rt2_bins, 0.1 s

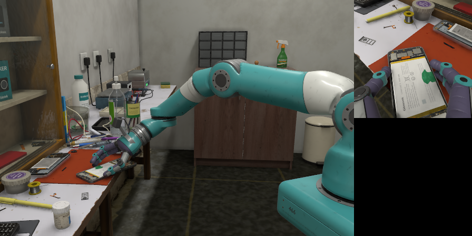R 494 -425 20, 85 18 -50, 26 -96 10, 63, tips 0 -41 122, 10 32 123, -10 40 123. Camera 592 432 369, -34 -91 -25, -94 35 -1

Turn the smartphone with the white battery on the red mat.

0 129 127 128 128 128 114 143 128 128 128 128 128 128 128 128 128
